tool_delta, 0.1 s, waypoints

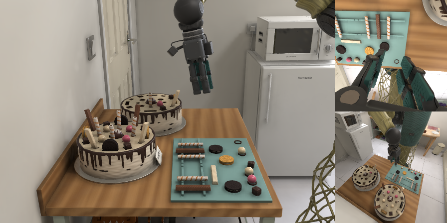R 102 302 1022, 19 98 -8, 30 2 95, 35. Base. Camera 512, -1 35 94, 100 2 0

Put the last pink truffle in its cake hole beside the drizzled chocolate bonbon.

R446437533499506491500 B501500501
